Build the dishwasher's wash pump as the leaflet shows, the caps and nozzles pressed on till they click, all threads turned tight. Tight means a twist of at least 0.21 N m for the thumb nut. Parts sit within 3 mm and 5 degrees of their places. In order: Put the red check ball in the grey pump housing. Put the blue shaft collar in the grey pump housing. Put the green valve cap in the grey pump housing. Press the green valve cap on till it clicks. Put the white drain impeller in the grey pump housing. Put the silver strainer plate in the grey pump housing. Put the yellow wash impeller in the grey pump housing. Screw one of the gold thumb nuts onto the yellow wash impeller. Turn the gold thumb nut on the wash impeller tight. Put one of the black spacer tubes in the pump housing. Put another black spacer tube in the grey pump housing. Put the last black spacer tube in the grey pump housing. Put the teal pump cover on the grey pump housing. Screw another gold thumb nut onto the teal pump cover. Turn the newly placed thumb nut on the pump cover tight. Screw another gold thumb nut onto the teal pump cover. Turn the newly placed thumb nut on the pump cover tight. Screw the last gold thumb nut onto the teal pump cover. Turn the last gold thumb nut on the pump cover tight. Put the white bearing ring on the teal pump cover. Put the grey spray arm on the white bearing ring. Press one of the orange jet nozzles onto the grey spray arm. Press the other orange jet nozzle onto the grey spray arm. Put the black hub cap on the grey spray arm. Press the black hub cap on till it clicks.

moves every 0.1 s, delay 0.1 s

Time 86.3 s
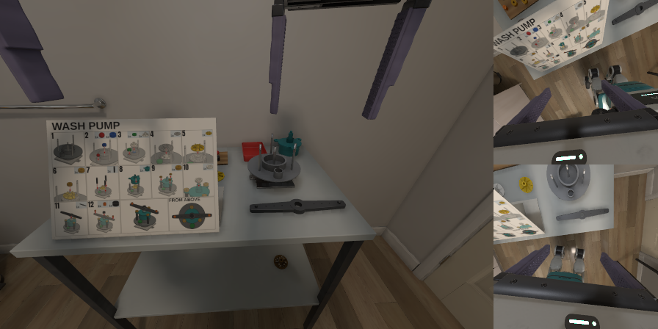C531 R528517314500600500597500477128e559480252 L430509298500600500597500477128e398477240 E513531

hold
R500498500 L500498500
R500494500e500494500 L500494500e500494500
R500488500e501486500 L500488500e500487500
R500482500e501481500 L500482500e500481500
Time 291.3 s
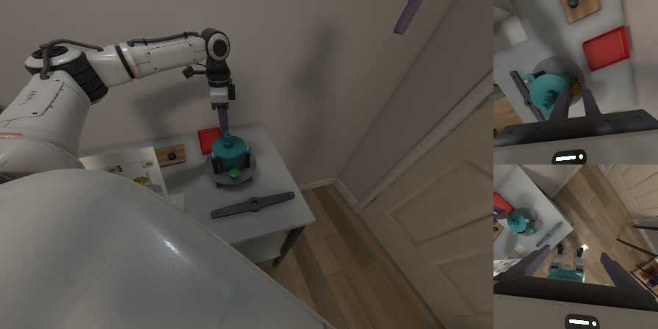C548 R558510300500600500582500443128e564473231 L479594372500600500493500600027e417530330 E535548

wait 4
L500501500
hold
hold
L500501500500512500500
L500501500500527500500
L500501500500542500500
L500501500500553500500
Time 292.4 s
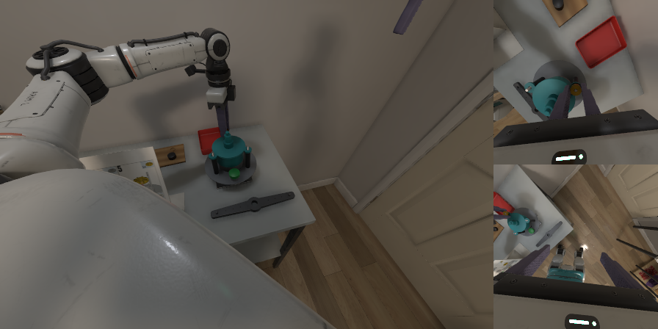C548 R558510300500600500582500443128e564473231 L479594372500600500520500598027e417531330 E535548

L500501500500559500500e500500500
L500501500500560500500
L500501500500560500500
L500501500500560500500e499498499
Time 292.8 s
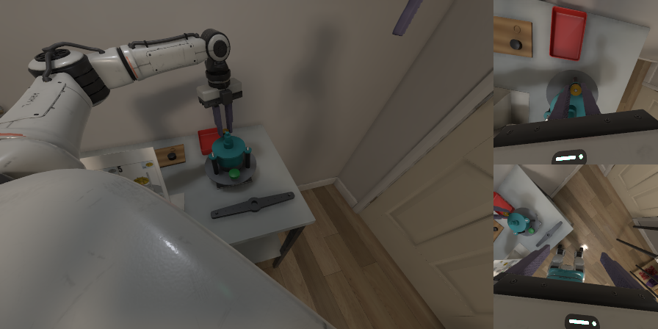C548 R558511300500600500582500443128e565473231 L479595372500600500588500547027e417532330 E535548

L499501499500560500500
L499501499500560500500
L499501499500560500500
L499501499500559500500
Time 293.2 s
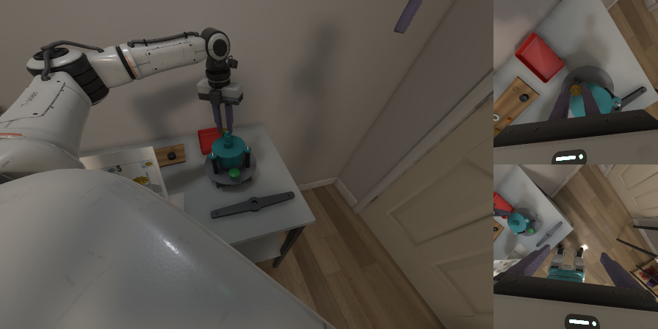C548 R558510300500600500582500443128e564473231 L479594372500600500592500460027e417531330 E535548

L499501500500559500500e500498500
L499501500500560500500
L499501500500560500500
L498501500500560500500
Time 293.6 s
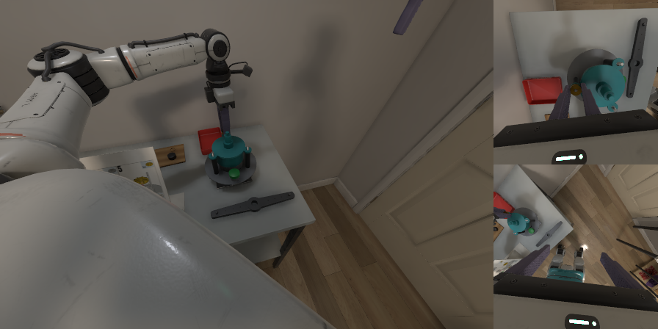C548 R558510300500600500582500443128e564473231 L479594372500600500526500404027e417531330 E535548

L498501500500560500500
L498501500500560501500e499498499
L499501500500560501500
L499501501500559500500
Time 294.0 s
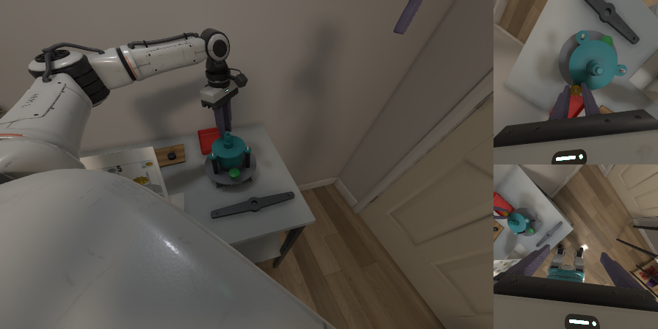C548 R558510300500600500582500443128e564473231 L479594372500600500441500420027e417532330 E535548

L499501501500559500500
L499501501501560500500e498499499
L499501501501560500500
L499501501500558500510
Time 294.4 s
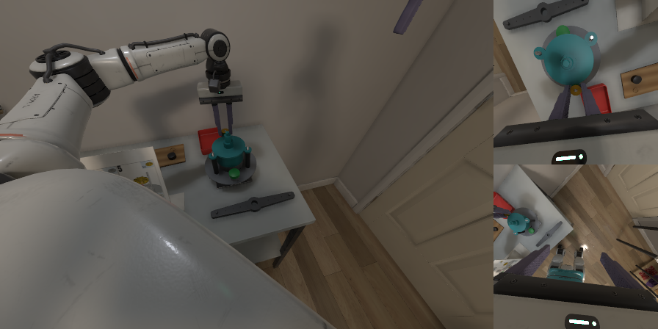C548 R558510300500600500582500443128e564473231 L479594372500600500400500496027e417532330 E535548

L499501501500547500500
L499501501501532500500
L500501501501506500500
L501500500500481500500e499497499
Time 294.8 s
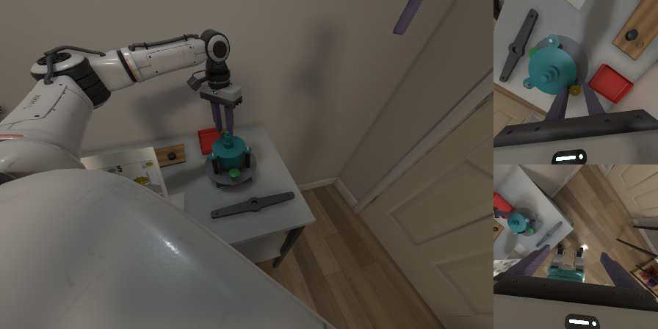C548 R558510300500600500582500443128e565473231 L479595372500600500415500553037e417533330 E535548

L501500500500460500500
L501499500500446500500
L500500500500441499500
L500500500500440499500e498498499
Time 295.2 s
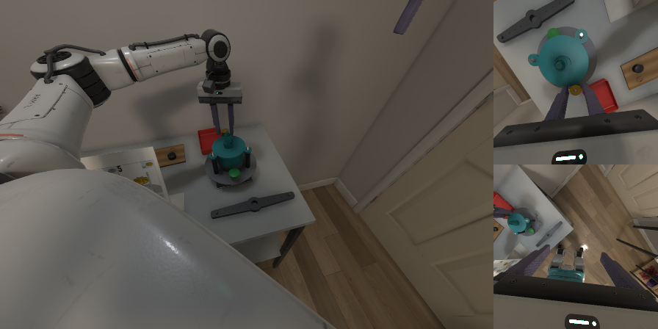C548 R558510300500600500582500443128e564473231 L479595372500600500400500491037e417532330 E535548

L500500500500440500500
L500499500500440500500
L500500500500440500500
L500500500500440500500e501496500
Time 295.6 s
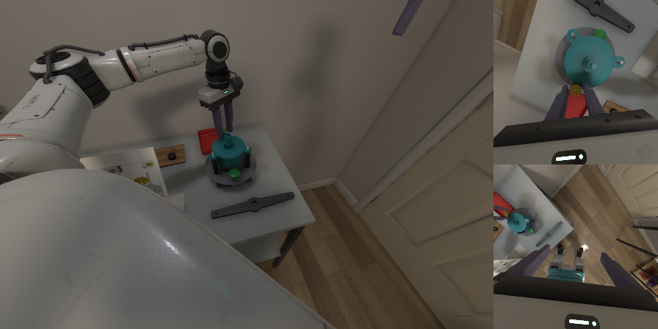C548 R558511300500600500582500443128e564473231 L479595372500600500445500416037e416533330 E535548

L500500500499441500500
L500500500500441500500
L500500500500440500500
L500500500500440500500
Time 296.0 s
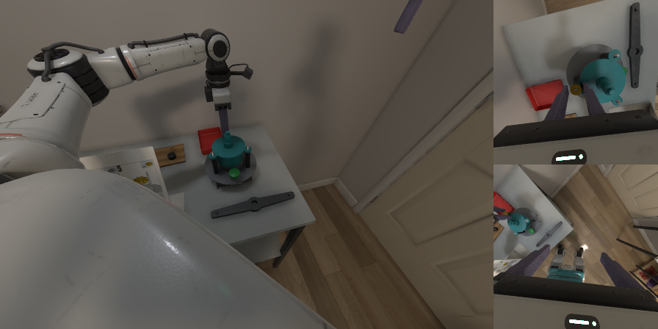C548 R558510300500600500582500443128e564473231 L479595372500600500531500405037e417531330 E535548

L500500500500440500500e500499500
L500500500500440500500
L500500500500440499500e500497500
L500501500500440499500
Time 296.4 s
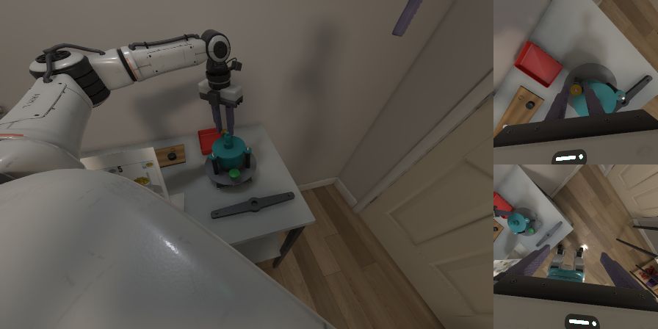C548 R558511300500600500582500443128e565473231 L479595372500600500594501465037e417532330 E535548

L500500500500440500500
L500500500499441500500
L500500500500441500500e499498499
L500500499500440500500
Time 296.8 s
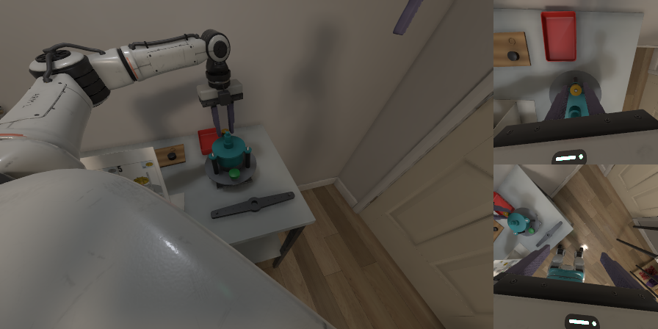C548 R558510300500600500582500443128e564473231 L479595372500600500586500552037e417532330 E535548

L500499500500440499500
L500500500500442499477
L500501500500453500500e500498500
L500500500500466500500
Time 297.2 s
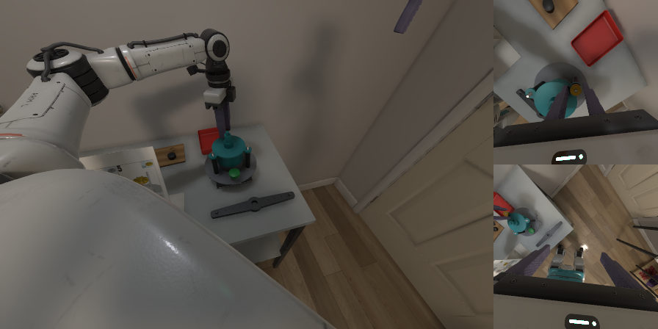C548 R558510300500600500582500443128e564473231 L479595372500600500516500599037e417532330 E535548

L500499500500481500500
hold
hold
hold
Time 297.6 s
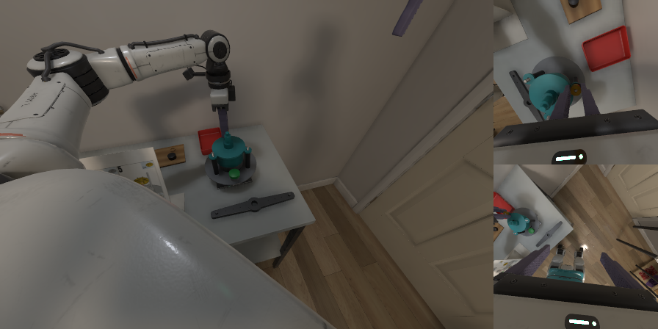C548 R558511300500600500582500443128e565473231 L479595372500600500493500600025e417531330 E535548

hold
L500500500500512500500
L500500500500525500500
L500500500500539500500
L500500500500550500500e499498499
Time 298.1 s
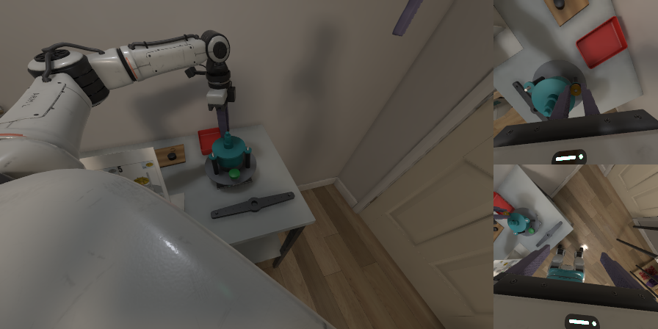C548 R558511300500600500582500443128e565473231 L479595372500600500518500598025e417532330 E535548

L500500500500555500500
L500500500500555500500
L500500500500555500500
L499500500500556500500
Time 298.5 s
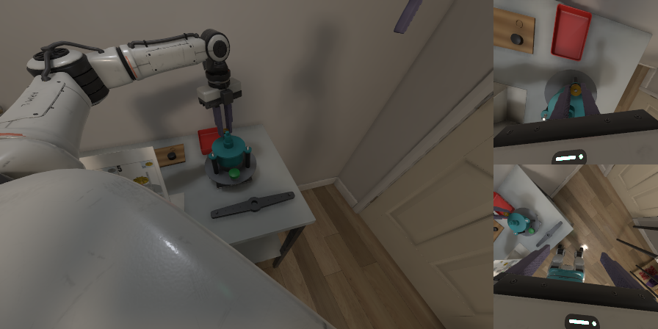C548 R558510300500600500582500443128e564473231 L479595372500600500584500555025e417531330 E535548

L499500500500556500500e500498500
L499500499500555500500
L499500499500555500500
L499500499500556500500
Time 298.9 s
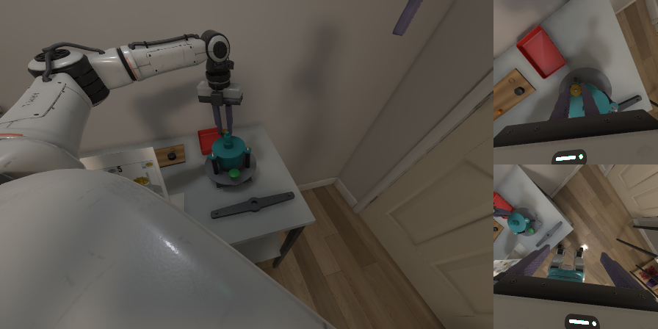C548 R558511300500600500582500443128e564473231 L479595372500600500597500475025e417532330 E535548

L499500500500556500500e499498499
L499500500500555500500
L499500500500555500500
L499500500500556500500
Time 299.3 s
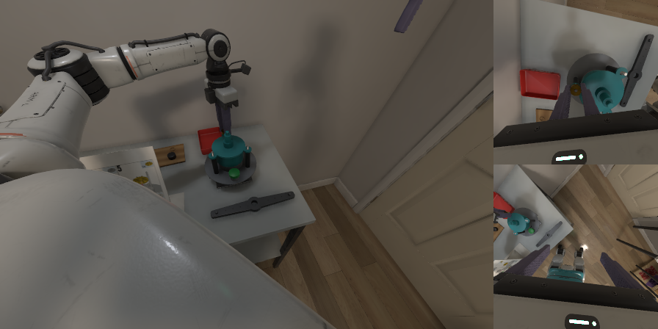C548 R558510300500600500582500443128e564473231 L479595372500600500546500411025e417531330 E535548

L498500500500556500500
L498500500500555500500e498498499
L498500500500555500500
L499500500500554500500
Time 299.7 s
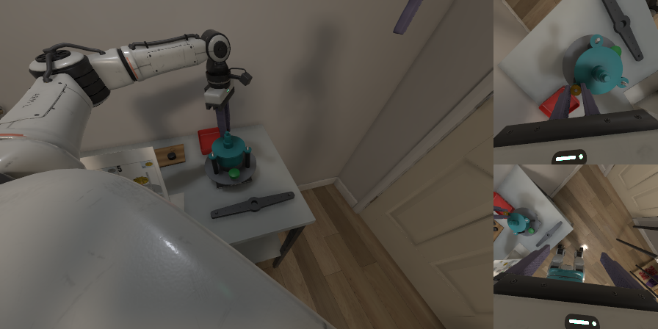C548 R558510300500600500582500443128e564473231 L479595372500600500465500406025e417532330 E535548

L499500500500546500500
L499500501500537500500
L499500501500533500500
L499500501500532500500e499496499
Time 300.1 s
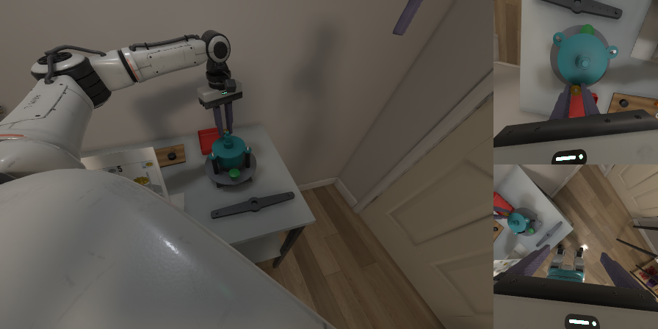C548 R558510300500600500582500443128e564473231 L479595372500600500415500447025e417533330 E535548

L499500501500533500500
L499500501500532500500
L500500500500500500500
hold
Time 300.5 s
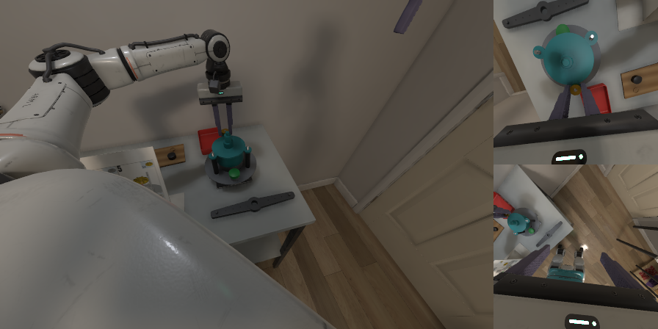C548 R558510300500600500582500443128e564473231 L479595372500600500401500485026e417532330 E535548

hold
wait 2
L500500500500501500500
L500500500500508500500
L499500500500516500500
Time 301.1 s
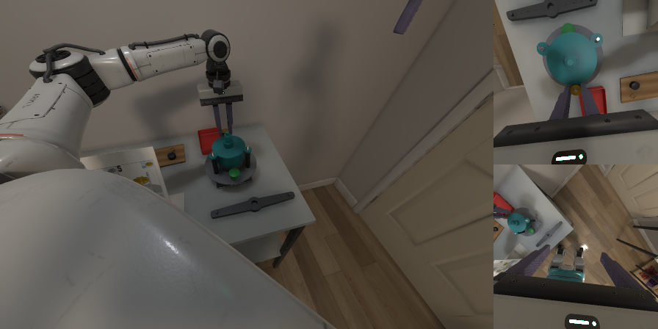C548 R558510300500600500582500443128e564473231 L479595372500600500403500475025e417532330 E535548

L499500500500520500500
L499500500500519500500
L499500500500515500500
L499500500500511500500
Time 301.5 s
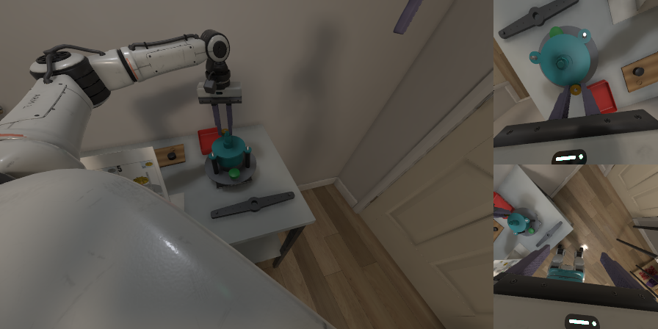C548 R558510300500600500582500443128e564473231 L479595372500600500400500500027e417532330 E535548

L499500500500507500500
hold
hold
L499500499500501500510
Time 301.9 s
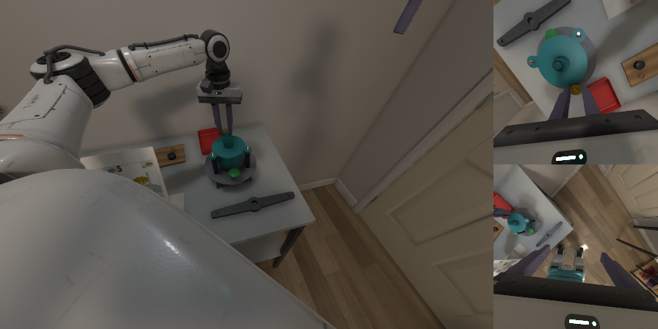C548 R558510300500600500582500443128e564473231 L479595372500600500400500507027e417533330 E535548

hold
hold
hold
hold
hold
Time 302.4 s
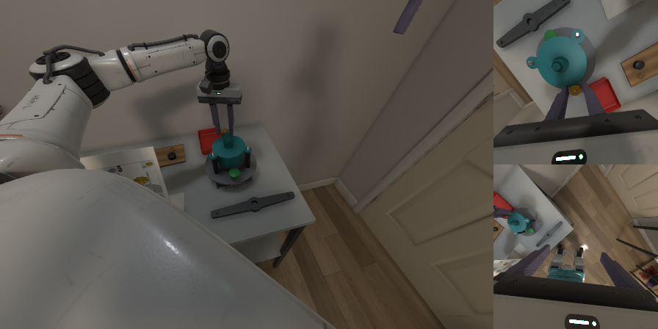C548 R558510300500600500582500443128e564473231 L479595372500600500400500508037e416533330 E535548

L501495500
L500489500
L500484500e501492500
L498484500500499500500
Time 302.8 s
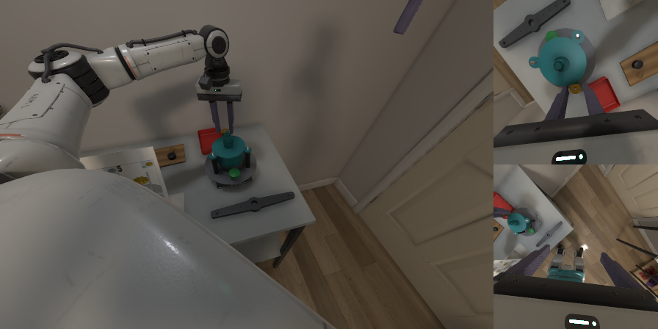C548 R558510300500600500582500443128e564473231 L479592372501600500400501508037e417532330 E535548

L492489499500495500500
L483495497500490500500
L472500495500484500500
L462503494500478500500
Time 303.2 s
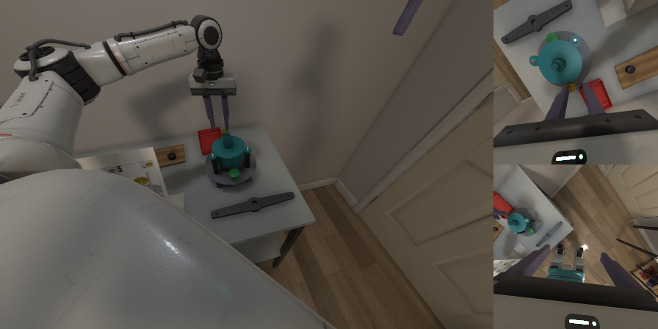C548 R558510300500600500582500443128e564473231 L474588371501600500400501498037e414530329 E535548

L455506492500475500500
L452508492499473500500
L451509492499472500500
L451509491500471500500
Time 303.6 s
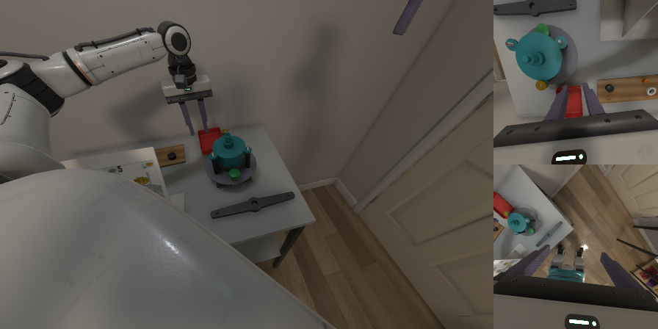C548 R558510300500600500582500443128e565473231 L454591368501600500408501460037e399533320 E535548

L451510491500471501500
L451510491499472501500
L451511491499472500500
L451512492500472500500
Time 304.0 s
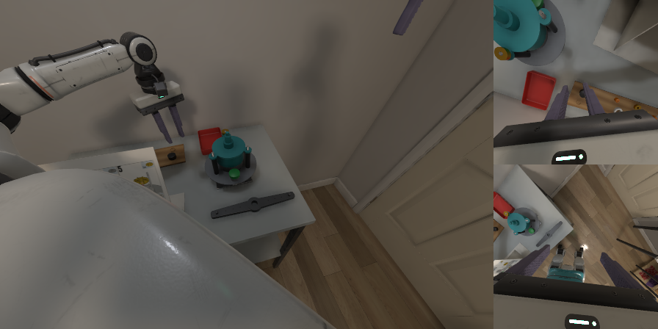C548 R558510300500600500582500443128e565473231 L433595364500600500434501425037e386535307 E535548

L452512492500472500500e483506471
L452513491499472500500e486508472
L452513492499472500500e487508473
L451514492500472501500e489504476
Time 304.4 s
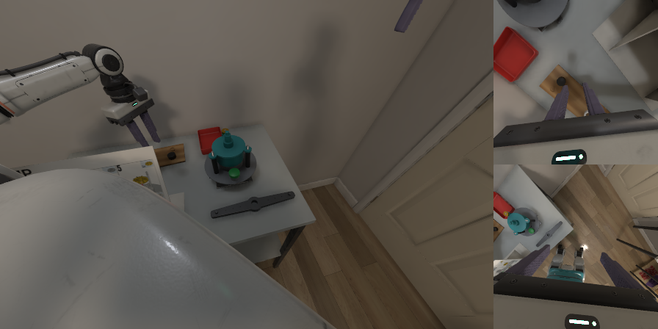C548 R558510300500600500582500443128e564473231 L412600360501600500472500404037e378537294 E535548

L451515492500473501500
L452515491500473500500
L452515491500472500500
L452516492500472501500
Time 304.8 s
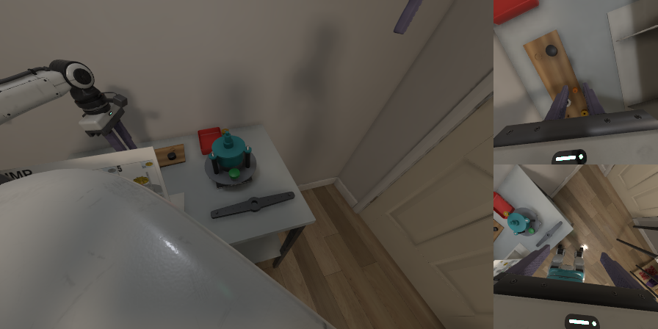C548 R558510300500600500582500443128e564473231 L390607356501600500513500401037e373539284 E535548

L452517492500473501500
L454518492500474500500e498506491
Re500500500 L459517493500476500500
L465515494500479501500
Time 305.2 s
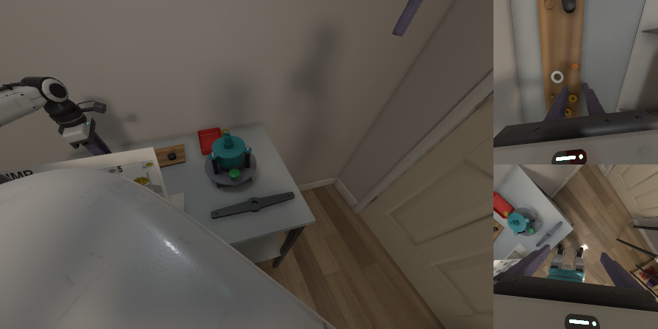C548 R558511300500600500582500443128e565473231 L370615353501600500552500415037e372541278 E535548

L473512495500485501500
L482508497500490501500
L491504499500495500500
L496502500500498500500
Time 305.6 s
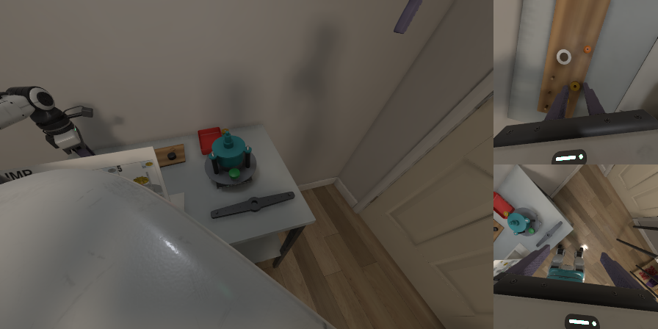C548 R558510300500600500582500443128e564473231 L359619351500600500569500427037e372542277 E535548

hold
hold
hold
L499502500
L498505500
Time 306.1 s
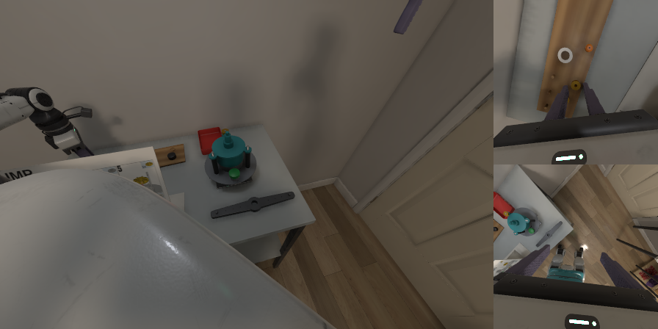C548 R558510300500600500582500443128e564473231 L359619351500600500569500428037e372542277 E535548

L499508500
L500511500
L500514500
L500516500
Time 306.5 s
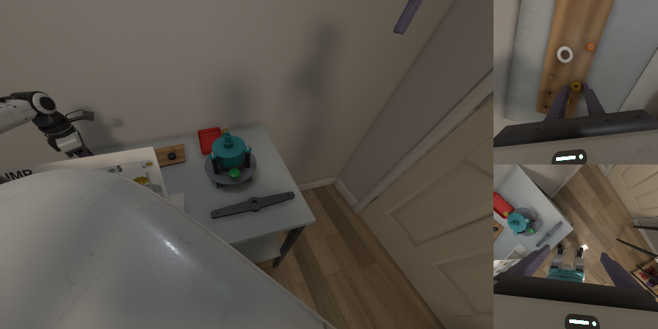C548 R558510300500600500582500443128e564473231 L358623351500600500569500428037e372542278 E535548

L500513500
L500508500
hold
hold
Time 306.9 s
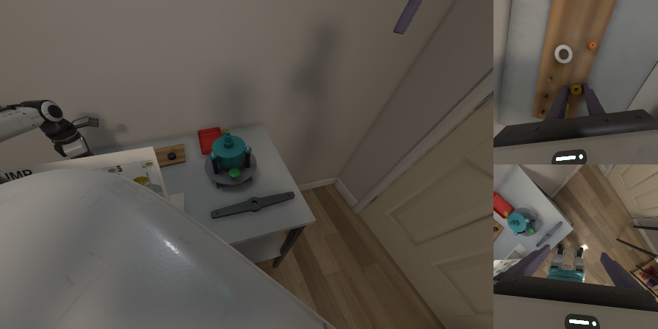C548 R558510300500600500582500443128e564473231 L358628350500600500569500428037e372543279 E535548

L500500500500500501477
hold
L500501500
hold
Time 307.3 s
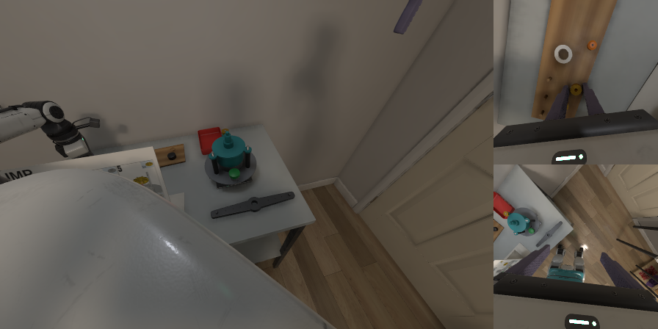C548 R558510300500600500582500443128e564473231 L358628350499600500569500428026e372543279 E535548

hold
hold
L502497500500499499500
L505492500500497500500
L513486499500493500500
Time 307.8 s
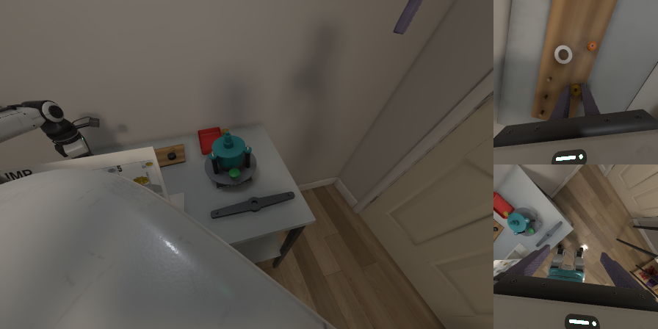C548 R558510300500600500582500443128e564473231 L359628350500600500570500429025e372543279 E535548

L522481498500488500500
L531477497500482500500
L540476497500477499500
L545476497500474499500
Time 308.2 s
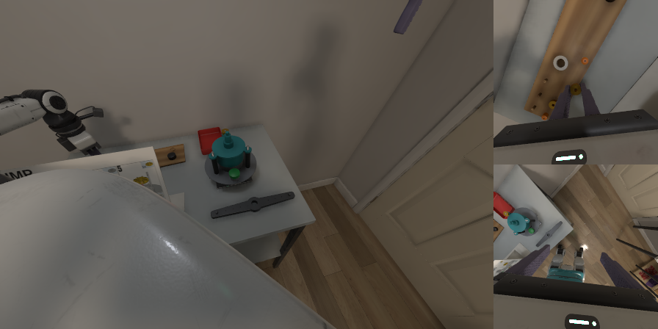C548 R558510300500600500582500443128e564473231 L370619350499600501584501445025e371541275 E535548

L547476497499473499500
L548478497499473499500
L549479497499473499500e502501509
L549480497499472499500e503504512
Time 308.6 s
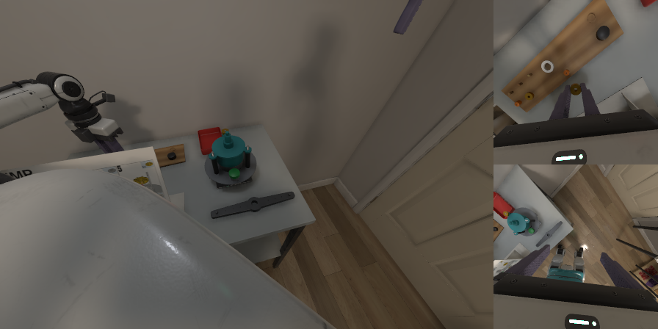C548 R558510300500600500582500443128e564473231 L390609348499600501598501482025e371539275 E535548

L549480497500472499500
L549482497500472499500
L549483496499472499500
L549483497499472499500
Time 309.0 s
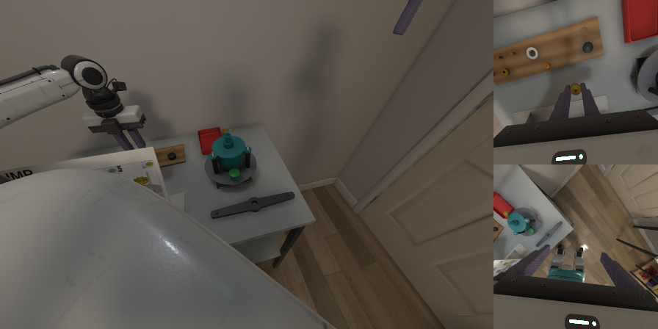C548 R558510300500600500582500443128e564473231 L412601347499600501597501524025e373540281 E535548

L549484497500472499500
L549486497500471499500
L549487497500471499500
L550488497500471499500
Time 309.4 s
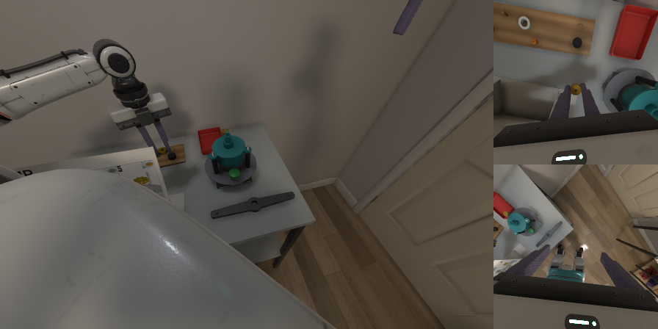C548 R558510300500600500582500443128e564473231 L433594346500600501579500562025e378537294 E535548

L550489497500471500500
L550491497500471500500
L549493497500472499500
L544495497500474499500
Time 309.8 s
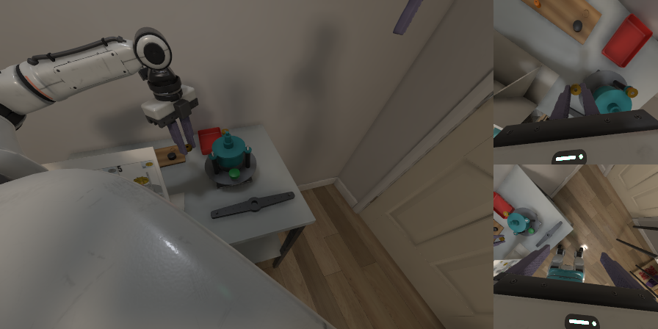C548 R558510300500600500582500443128e564473231 L455590344499600500546500589025e388535309 E535548

L538497498500478499500
L528499499500483499500e519493515
L519501499500488499500
L510500500500494499500
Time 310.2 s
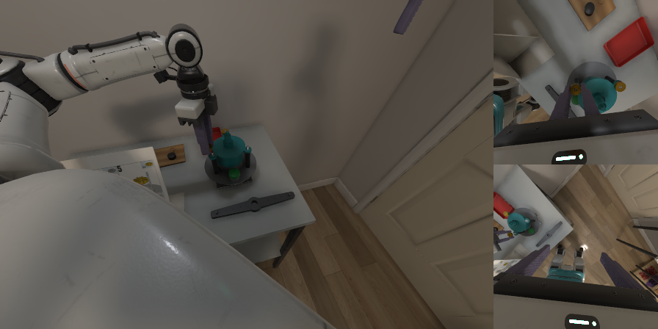C548 R558510300500600500582500443128e564473231 L470588344499600500517500598025e399532320 E535548

L504501499500498500500
L501500500
hold
hold
hold
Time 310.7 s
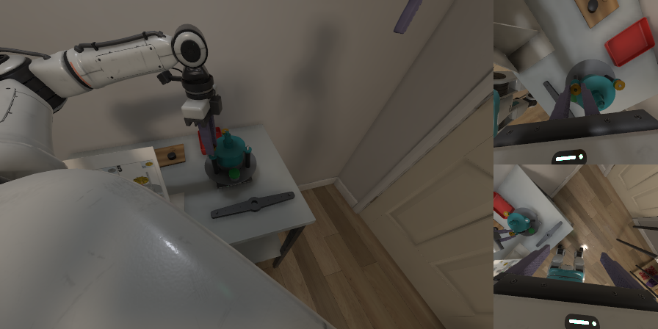C548 R558510300500600500582500443128e564473231 L472589343500600500514500599025e401531321 E535548

L500500500
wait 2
L500500500500502500500
L500501500500504500500
L500503500500504500500
L500504500500504500500
L500506500
